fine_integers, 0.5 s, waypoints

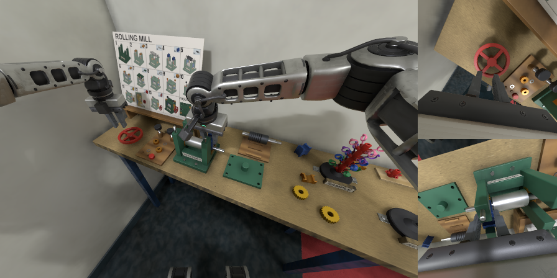R 473 -9 953, 24 -10 -97, 40 92 0, 28. L 575 356 941, 0 0 -100, 0 -100 0, 24. Base. Camera 122 -1 1292, 72 -1 -70, -1 -100 0
47299,-935,95284,5939,28239,-749,2786,57519,35639,94099,31370,-50,-50,2370,0,0,0

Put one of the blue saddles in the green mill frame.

47300,-937,94192,6063,28216,-737,4286,57501,35641,94115,31369,-50,-47,2370,-29,-8,2
